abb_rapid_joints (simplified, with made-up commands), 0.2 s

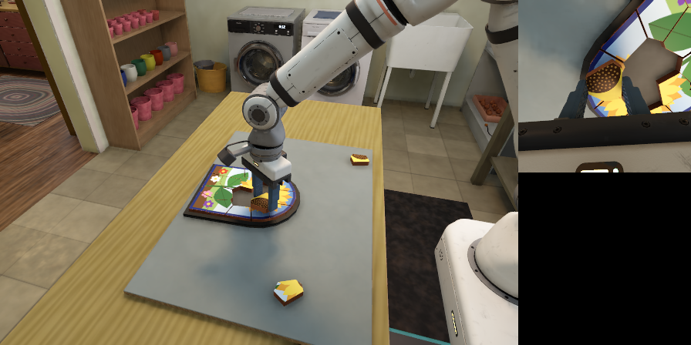R joints 3 27 108 2 45 -57, 562 -4 66, 0 0 -100, 79 -61 0, 44. Torso joints 492. Camera 423 511 539, 23 -77 -60, -96 -28 -1
MoveAbsJ [3.3,27.1,108.1,1.7,45.0,-57.0], v10, fine, tool0;
g_MoveTo 44.0;
Set_torso [492.4];

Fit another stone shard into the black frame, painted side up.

MoveAbsJ [8.7,30.0,104.3,1.5,46.0,-75.8], v300, fine, tool0;
g_MoveTo 40.1;
